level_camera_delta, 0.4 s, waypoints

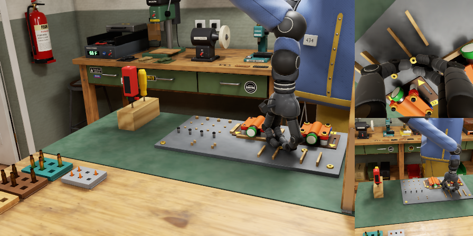R 290 499 1076, 0 100 0, -38 0 92, 5, tips 0 -17 159, 15 13 161, -15 8 160. Camera 515, -2 34 94, 100 6 0

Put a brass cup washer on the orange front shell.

R500491502500503500495t500504499i500497498m500498499
